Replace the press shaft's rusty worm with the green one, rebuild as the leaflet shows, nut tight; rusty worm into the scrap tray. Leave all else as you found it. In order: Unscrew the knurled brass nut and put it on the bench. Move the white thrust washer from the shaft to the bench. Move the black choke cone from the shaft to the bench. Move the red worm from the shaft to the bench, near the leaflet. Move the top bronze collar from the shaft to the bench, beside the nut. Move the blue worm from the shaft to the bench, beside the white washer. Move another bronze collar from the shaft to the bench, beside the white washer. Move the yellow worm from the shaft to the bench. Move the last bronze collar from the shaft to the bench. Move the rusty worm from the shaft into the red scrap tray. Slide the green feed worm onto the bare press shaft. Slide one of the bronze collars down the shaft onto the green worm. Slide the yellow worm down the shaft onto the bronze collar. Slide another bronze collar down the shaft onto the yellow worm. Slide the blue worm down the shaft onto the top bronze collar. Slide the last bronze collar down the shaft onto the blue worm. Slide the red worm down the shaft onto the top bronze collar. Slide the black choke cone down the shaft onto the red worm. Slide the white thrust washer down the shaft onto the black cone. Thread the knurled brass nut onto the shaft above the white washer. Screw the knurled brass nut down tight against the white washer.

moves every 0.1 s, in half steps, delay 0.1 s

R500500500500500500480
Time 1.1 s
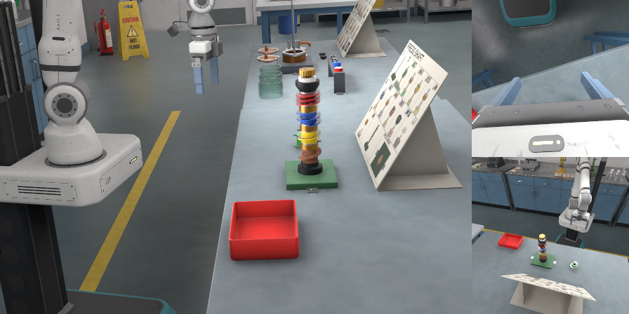C519 R474603691499600500529500596110e392501680

R510486490500506500500
R527466472500518500500
R546446454500528500500
R556434443500534500500
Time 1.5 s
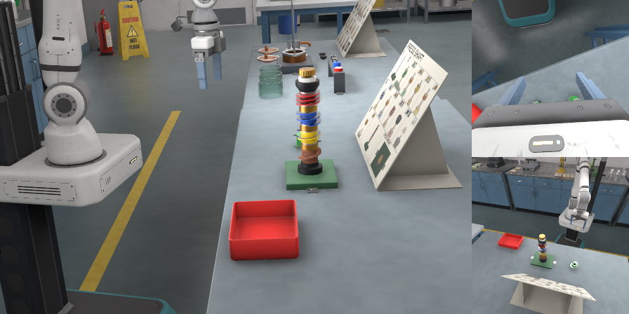C519 R477598688499600500536500593090e392501680

R561430438500538500500
R564430436500542500500
R568436433500542500500
R571440430498544500500
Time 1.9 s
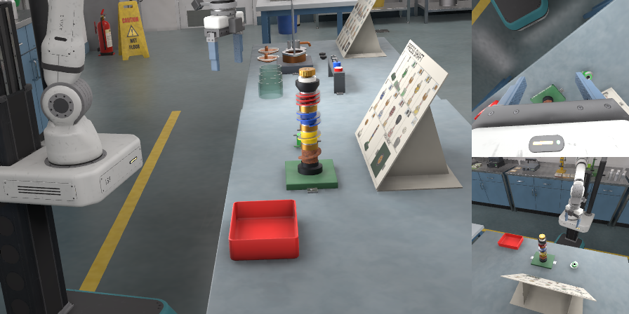C519 R490584675499600501561500579090e399502678

R573448428498546498500
R574456425498546498500
R576466423500548500500
R579474420500550500500
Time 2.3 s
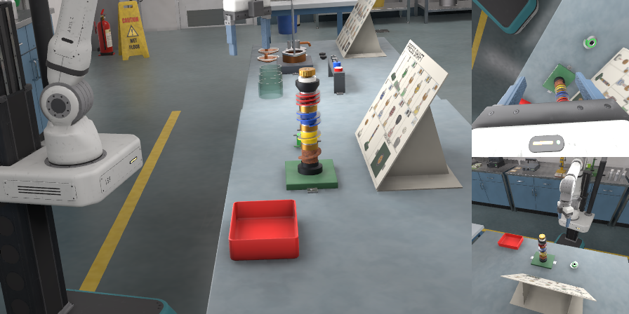C519 R505573660500600500583500556090e411505674

R581484420500550498500
R581492420498550498500
R581504420500550498500
R581518420500550500500
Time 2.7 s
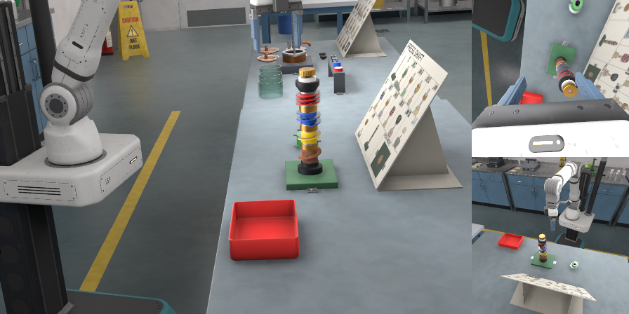C519 R522570644500600500597500523090e429513667

R568536433500542500500
R546554456498528498500
R522546479498514498500
R507524492
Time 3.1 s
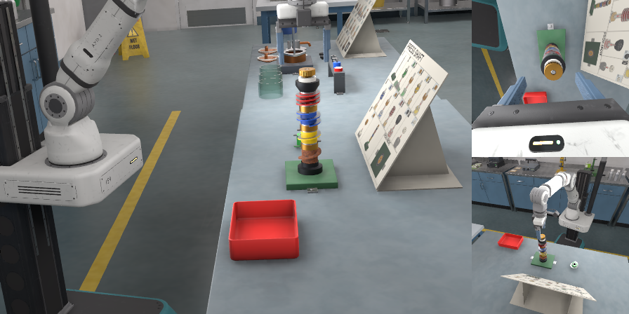C519 R534579632499600500600501497090e444525659

hold
R500500500
R500498500500500500460
R501510506500500500460
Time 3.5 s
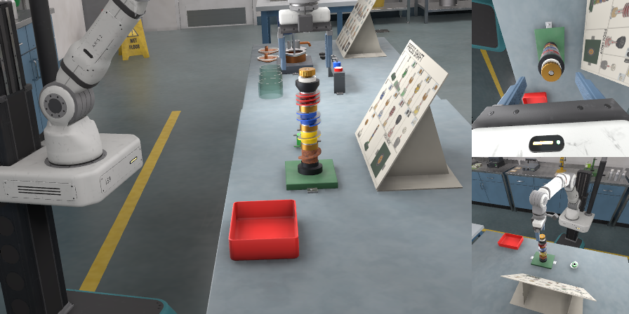C519 R535580631500600500600500496090e445526658

R503528516500500500460
R504530518
R502516510500500500460
R500504502500500498460
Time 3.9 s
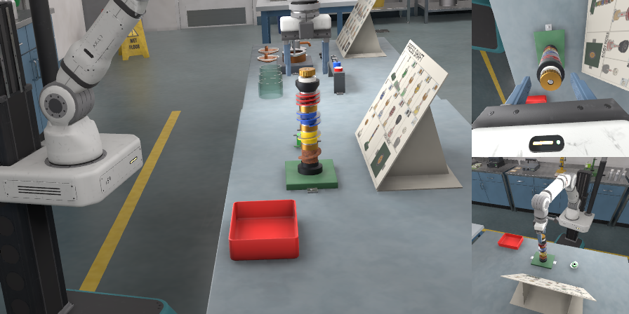C519 R535585634499600500600501496068e446526659

R500500500500500500460
R500498500500500500466
hold
hold
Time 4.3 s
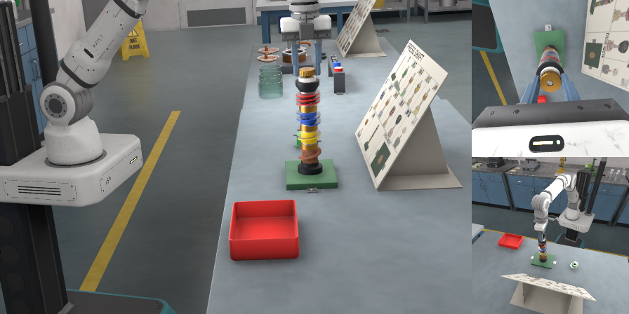C519 R535585634500600500600500496038e446526659

hold
R500498500500470500500
R500498500500424500500
R500498500500392500500
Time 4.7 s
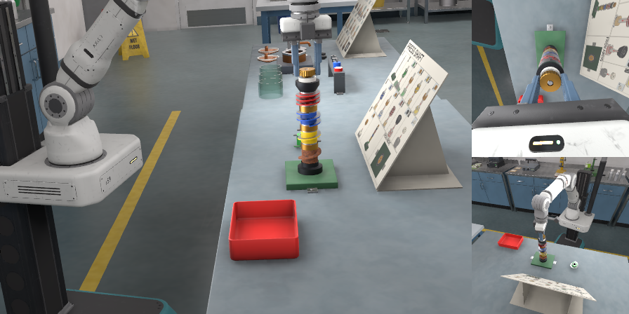C519 R535585634500600500600500503037e446526659

R500498500500382500500
R500498500500380500500
R500498500500380500500
R500498500498382500500
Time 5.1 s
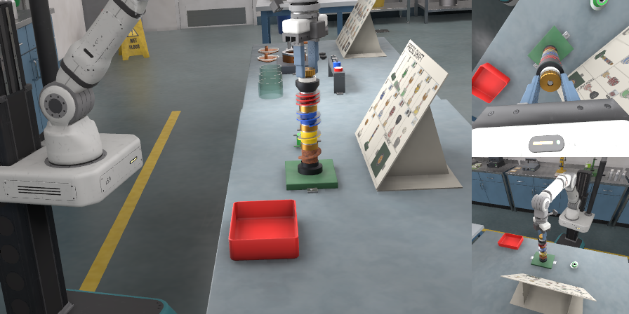C519 R535585634500600500559500580037e445526659

R500498500498382500500
R500498500498380500500
R500498500498380500500
R500498500498380500500
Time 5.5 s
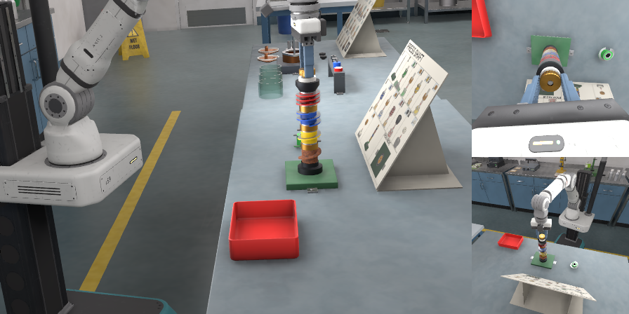C519 R535585634500600501479499598037e445526659

R500498500498380500500
R500498500498380500500
R500498500498380498500
R500498500498382498500
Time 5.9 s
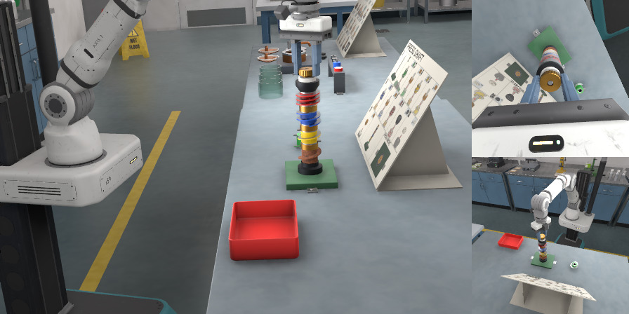C519 R535585634500600501413499549037e446526659

R500498500498382498500
R500498500498380498500
R500498500500380498500
R500498500500380500500
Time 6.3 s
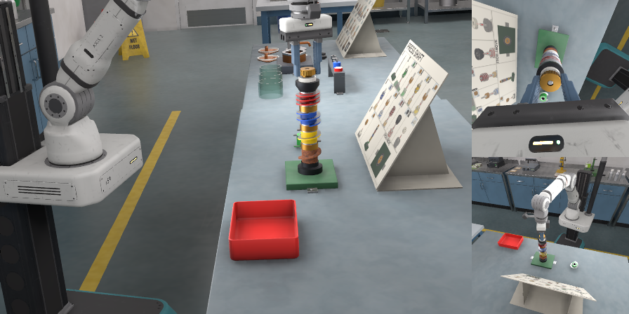C519 R535585634500600500403500477037e446526659

R500498500500382500500
R498498500500410500500
R498498500500456500500
R498498500500488500500
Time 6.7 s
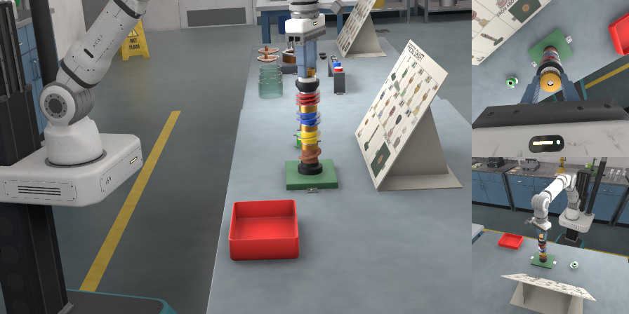C519 R535585634500600500450500414037e446526659

hold
R498498500500500500510
R498498500500500500509
hold
hold
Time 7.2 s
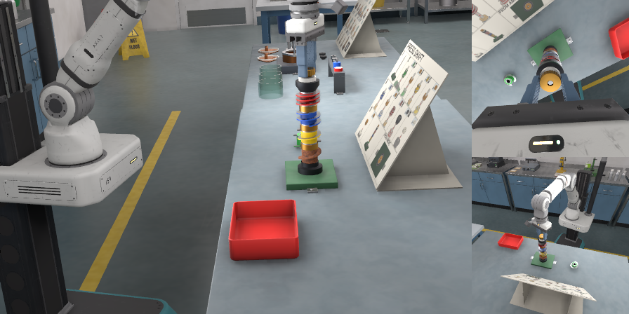C519 R535585634500600500451500413039e445526659

hold
R500500500500532500500
R500500500500580500500
R500500500500614500500
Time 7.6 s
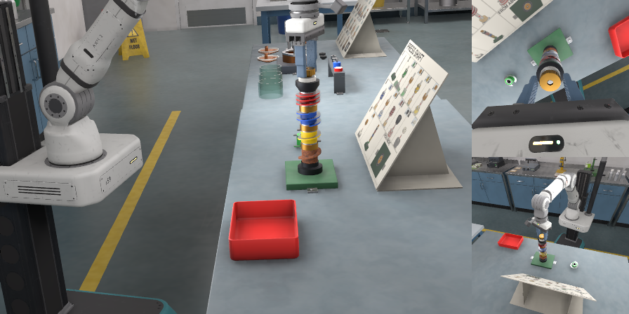C519 R535585634500600500445500417046e445526659

R502500500500624500500
R500500500500626498500
R500500500500626498500
R498498502500626500500
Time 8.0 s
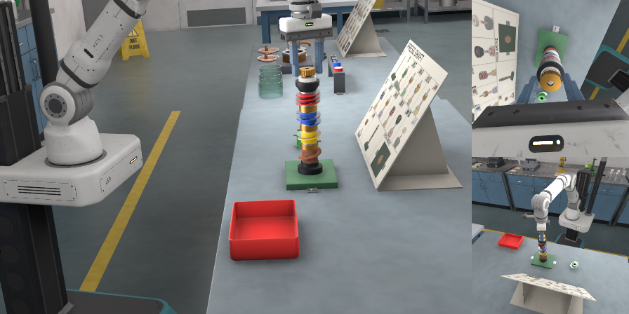C519 R536585634500600500401500485046e445526659

R500500500502626500500
R500500500502626500500
R500498500500626500500
R500498500500626500500
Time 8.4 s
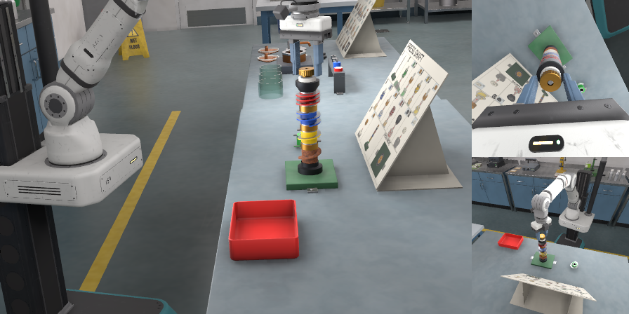C519 R535585634500600500427500568046e445526659

R500500500500626500500
R498500498502626500500
R500500500502626500500
R500500500500626500500
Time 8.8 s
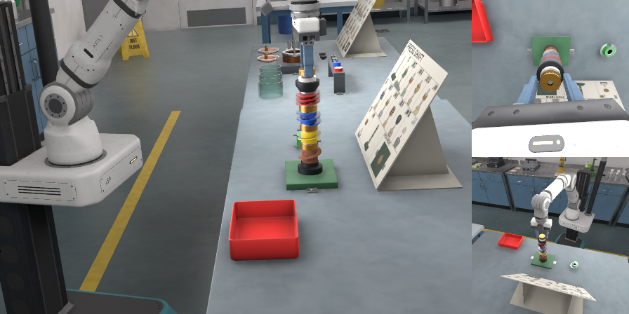C519 R535585634500600500507500600046e446526659

R500500500500626500500
R500500502500626498500
R500500500500628498500
R498498500502626500500
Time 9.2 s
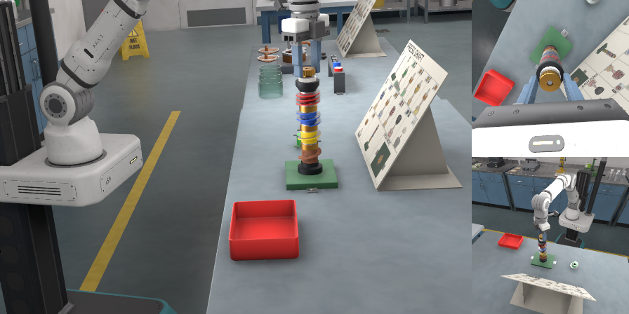C519 R536585634500600500583500556046e446526659

R498498500502626500500
R500500500500626500500
R500500500500626498500
R500500500500626498500
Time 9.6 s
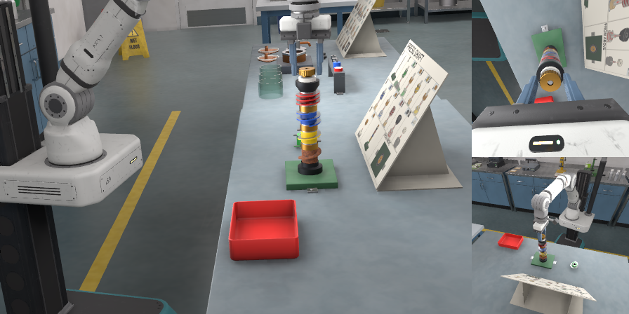C519 R535585634500600500598500481046e446526659

R498498500502626498500
R500500500502626500500
R500500500500626500500
R500500500500596500500
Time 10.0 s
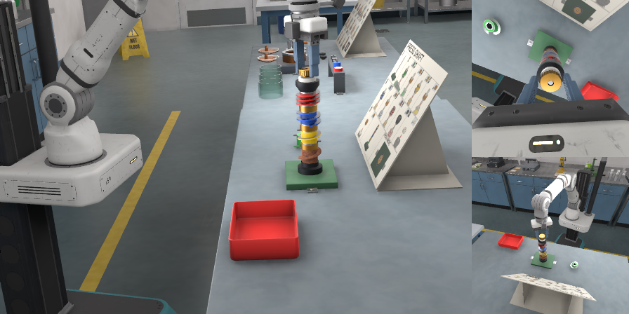C519 R535585634500600500537500407046e445526659

R500498502500548500500
hold
hold
R500500500500498500474
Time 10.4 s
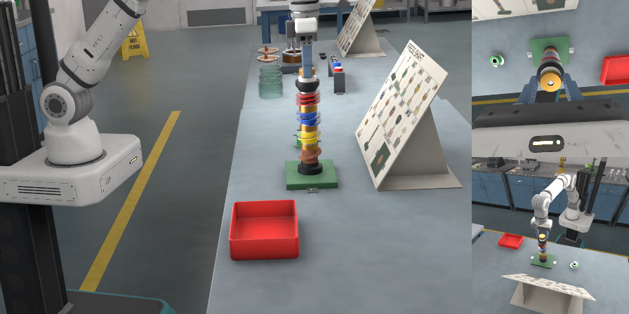C519 R536585634500600500494500400046e446526659

hold
hold
hold
hold
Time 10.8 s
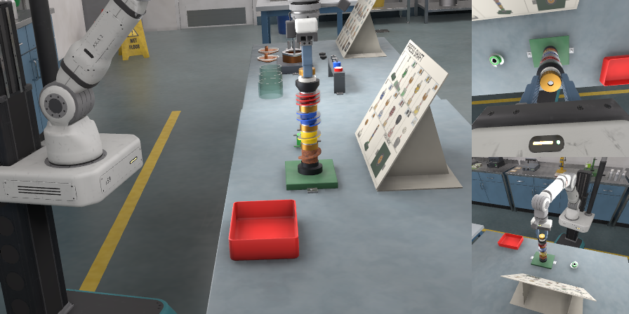C519 R536585634500600500494500400038e446526659

hold
hold
R498500500500470500500
R498500500500420500500
R498500500500386500500
